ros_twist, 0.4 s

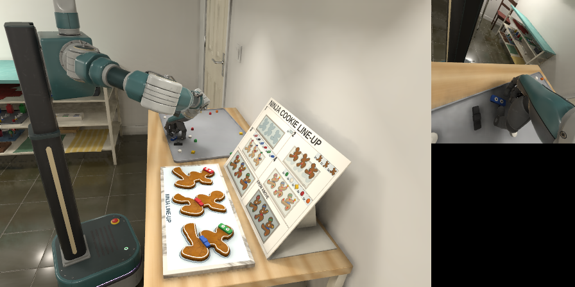R 377 -185 2, -1 1 -100, -40 92 1, 15, tips 18 26 106, 17 68 108, 7 44 74, -10 40 66, -22 39 59. Base. Camera -67 -1187 554, 48 74 -46, 85 -52 5

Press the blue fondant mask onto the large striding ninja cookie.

twist: {linear: {x: 0.000, y: 0.000, z: 0.000}, angular: {x: 0.00, y: 0.00, z: 0.00}}
gripper: {position: 0.007}
thumb: {thumb_x: 0.000, thumb_y: 0.014, thumb_z: 0.000}
index: {index_x: 0.001, index_y: -0.013, index_z: 0.000}
middle: {middle_x: 0.000, middle_y: 0.000, middle_z: 0.000}
ring: {ring_x: 0.000, ring_y: 0.000, ring_z: 0.000}
little: {little_x: 0.000, little_y: 0.000, little_z: 0.000}
cmd_vel: {linear: {x: 0.000, y: 0.000}, angular: {z: 0.000}}
